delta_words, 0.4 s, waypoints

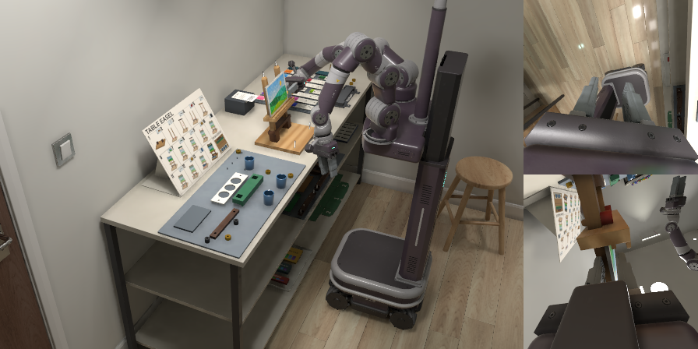R 116 1127 2367, -41 0 -91, 90 -17 -41, 24. L 254 1164 1752, 20 96 -18, -58 27 77, 40. Base. Camera 2112, 0 56 83, 100 0 0

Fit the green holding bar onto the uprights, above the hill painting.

R right 24 up 2 away 24 tipright 1 L right 0 B500500500
